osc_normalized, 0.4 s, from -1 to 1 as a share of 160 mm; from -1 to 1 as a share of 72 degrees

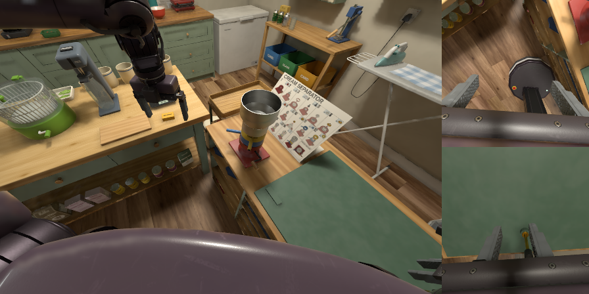R 158 -557 151, 0 1 -100, 57 -82 0, 40. L 461 221 374, 0 0 -100, 0 -100 0, 110. Base. Camera 126 7 692, 58 7 -81, 12 -99 0

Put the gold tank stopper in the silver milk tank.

[-0.277, -0.348, 0.004, 0.000, 0.000, 0.000, 0.27, 0.000, 0.000, 0.000, 0.000, 0.000, 0.000, -1.00, 0.000, 0.000, 0.000]
